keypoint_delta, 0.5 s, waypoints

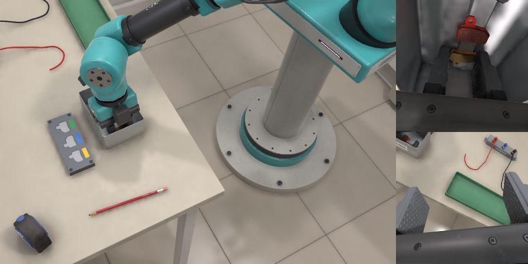R -64 614 880, -66 45 -60, -75 -45 48, 94. L -115 852 543, 11 98 -15, 82 0 57, 30. Camera 873, 7 84 54, 100 -8 0

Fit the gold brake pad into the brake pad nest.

L500478500497500497504500502
